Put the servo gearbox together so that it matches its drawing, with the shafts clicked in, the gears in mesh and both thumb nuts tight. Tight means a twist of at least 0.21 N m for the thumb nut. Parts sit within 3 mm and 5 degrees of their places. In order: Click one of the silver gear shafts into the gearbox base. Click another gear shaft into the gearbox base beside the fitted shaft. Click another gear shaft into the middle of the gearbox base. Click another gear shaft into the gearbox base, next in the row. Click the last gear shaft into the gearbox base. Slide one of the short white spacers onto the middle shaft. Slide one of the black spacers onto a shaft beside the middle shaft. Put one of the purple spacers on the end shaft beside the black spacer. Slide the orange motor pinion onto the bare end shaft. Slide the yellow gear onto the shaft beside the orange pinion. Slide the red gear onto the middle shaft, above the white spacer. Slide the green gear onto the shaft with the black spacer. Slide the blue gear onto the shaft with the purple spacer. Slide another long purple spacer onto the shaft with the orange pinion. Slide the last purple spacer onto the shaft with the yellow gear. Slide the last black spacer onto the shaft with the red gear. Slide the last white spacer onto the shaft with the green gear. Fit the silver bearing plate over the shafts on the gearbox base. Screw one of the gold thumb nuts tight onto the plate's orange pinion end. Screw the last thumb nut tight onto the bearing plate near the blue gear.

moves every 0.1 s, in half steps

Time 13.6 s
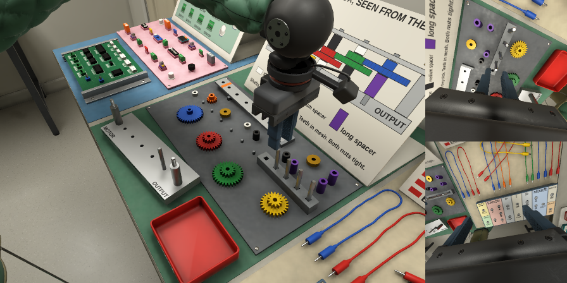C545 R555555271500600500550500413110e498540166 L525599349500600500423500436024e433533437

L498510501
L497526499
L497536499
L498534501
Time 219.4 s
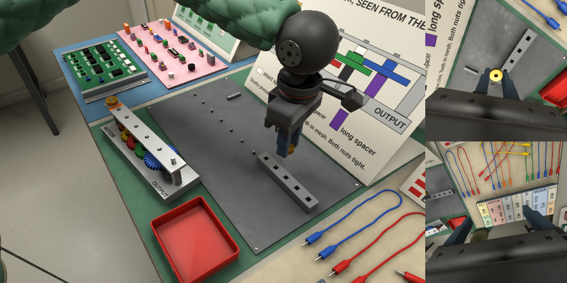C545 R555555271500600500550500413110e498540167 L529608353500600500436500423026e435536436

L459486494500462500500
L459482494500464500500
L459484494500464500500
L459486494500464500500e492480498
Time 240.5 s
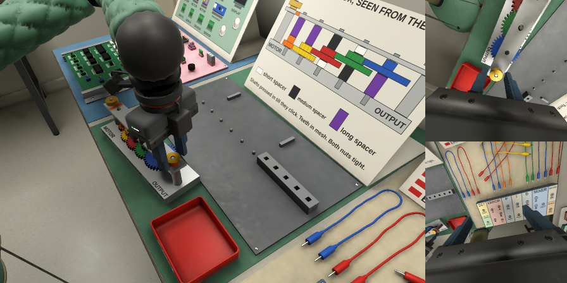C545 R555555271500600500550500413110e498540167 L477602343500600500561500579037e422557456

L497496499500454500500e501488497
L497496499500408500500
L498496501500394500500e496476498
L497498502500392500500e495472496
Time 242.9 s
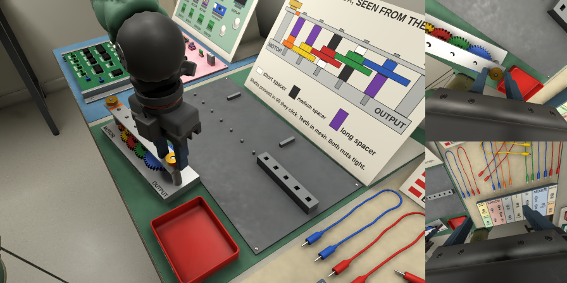C545 R555555271500600500550500413110e498540167 L477602343499600500584501445037e408504440

L497498502500394500500
L498496501499398498500e491450457
L498496501499422498500
L497496499500456500500
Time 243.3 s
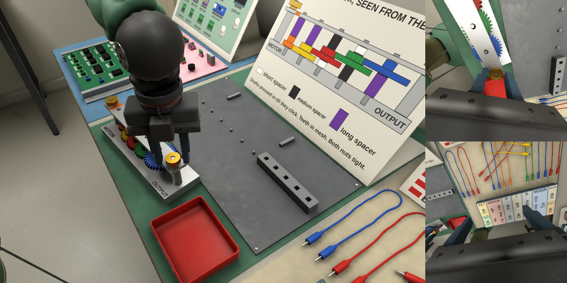C545 R555555271500600500550500413110e498540167 L477602343500600500600500507037e404492432

L497498502500480500500
hold
hold
L497498499500500500463
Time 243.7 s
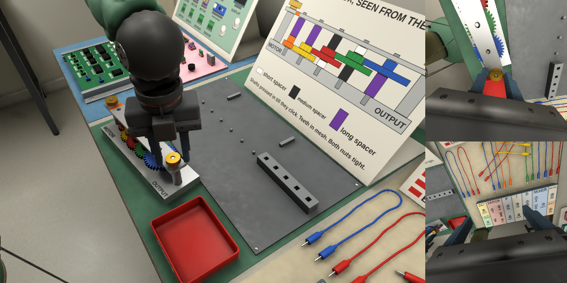C545 R555555272500600500550500413110e498540167 L477602343500600500599500513037e403491431

hold
hold
hold
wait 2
L497498499500546500500
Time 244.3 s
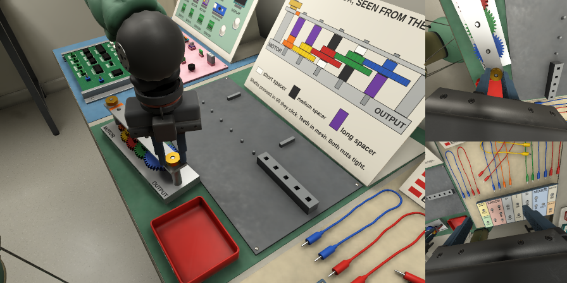C545 R555555271500600500550500414110e498540167 L477602343500600500600500509025e403491431

L497498499500592500500e529560541
L497498499500610500500
L497498499498608501500e529568541
L497498499498610501500
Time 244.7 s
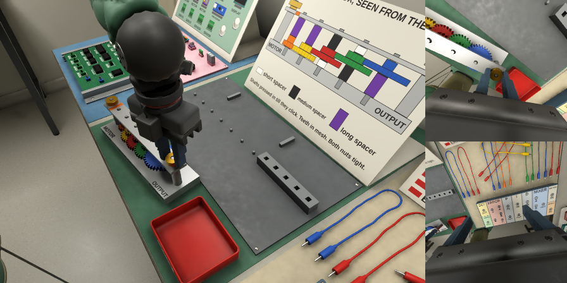C545 R555555272500600500550500413110e498540167 L477602343500600500582501442025e407503439

L497498499500612500500e528566535
L497498499500610500500
L497498499498608501500e525560527
L497498499498608501500
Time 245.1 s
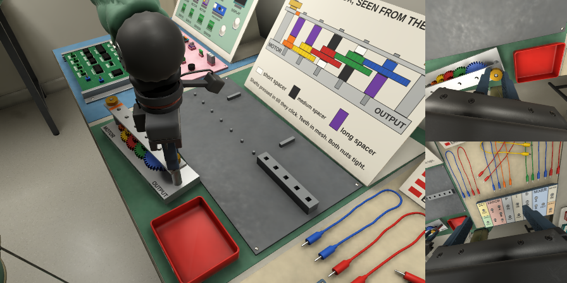C545 R555555271500600500550500414110e498540167 L477602343500600501501501400025e411515446

L497498499500608500500e522558522
L497498499500608500500
L497498499500610500500e520556518
L498498501498608501500
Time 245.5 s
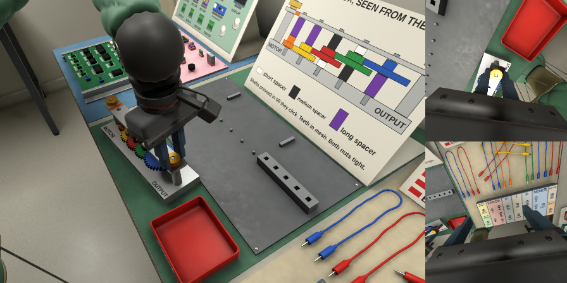C545 R555555271500600500550500414110e498540167 L477602343500600501427501432025e414526451

L498498501498606501500e517550513
L497498499500606500500
L497498499500608500500e518546508
L497498499500608500500
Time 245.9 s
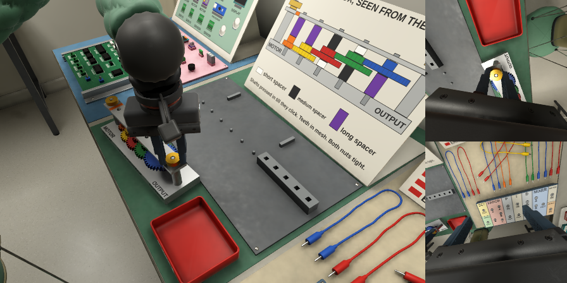C545 R555555271500600500550500414110e498540167 L477602343500600501400500507025e417535453

L497498499500610500500e517550509
L497498499498610501500
L497498499498606501500e513544506
L497498499500608500500
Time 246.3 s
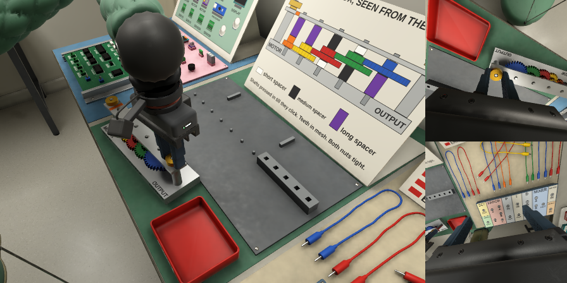C545 R555555271500600500550500413110e498540167 L477602343500600500438500578025e419544455

L497498499500610500500e515546505
L497498499500608500500e514542504
L497498499500610500500
L497498499500608500500e513540502
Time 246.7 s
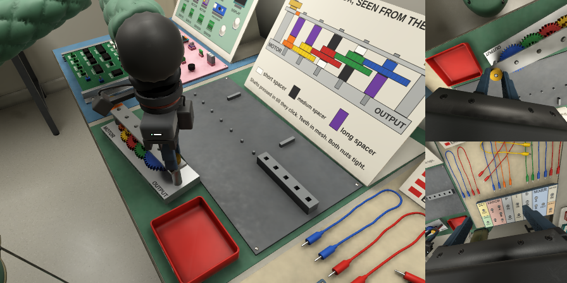C545 R555555271500600500550500413110e498540167 L477602343500600500516500599025e421552456

L497498499500602500500
L497498499498570501500
L497498499498536501512
L497498499500514500500
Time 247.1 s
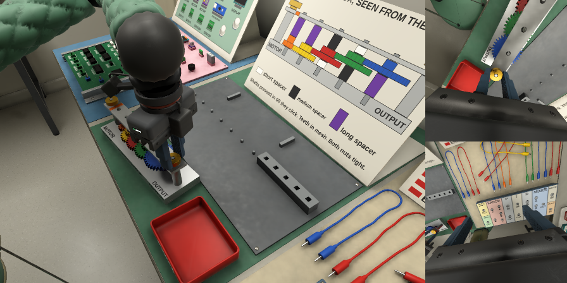C545 R555555271500600500550500413110e498540166 L477602343500600500557500582026e423557456

Le503502498
hold
hold
hold
